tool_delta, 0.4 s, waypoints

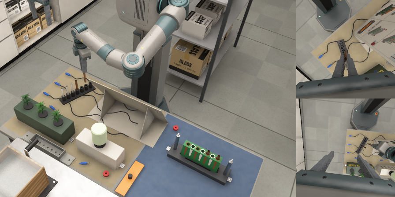R -476 976 1393, 0 100 0, 84 0 -54, 90. L -267 1217 1291, 0 100 0, 51 0 -86, 12. Base. Camera 1414, 5 74 67, 100 -7 0

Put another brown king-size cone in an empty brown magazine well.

R500501500 L592612431500500521498 B500500500
